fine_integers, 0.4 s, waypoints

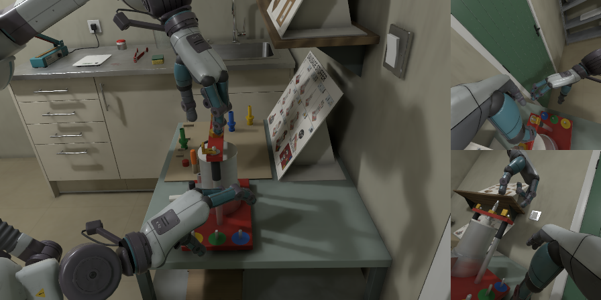R 823 -255 974, 54 51 -67, 63 28 72, 119, tips 21 -14 152, 30 130 154, 6 130 154. L 796 -144 1144, -2 4 -100, -72 69 5, 36, tips 22 -19 153, 22 -97 155, 9 -54 92. Base. Camera 875 -734 1419, -6 86 -51, 100 4 -6
82261,-25488,97382,13311,23247,11406,11900,2134,-1365,15189,2992,12969,15357,578,13034,15448,79557,-14383,114395,12313,-28860,-749,3602,2157,-1910,15344,2153,-9659,15501,895,-5446,9245,0,0,0

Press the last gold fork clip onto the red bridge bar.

82272,-25487,97350,13357,23245,11366,11900,2124,-1353,15192,2996,12954,15362,572,13022,15453,79776,-14359,114377,14212,-27863,-894,3612,2170,-1881,15345,2154,-9681,15503,896,-5448,9258,62,7,-6
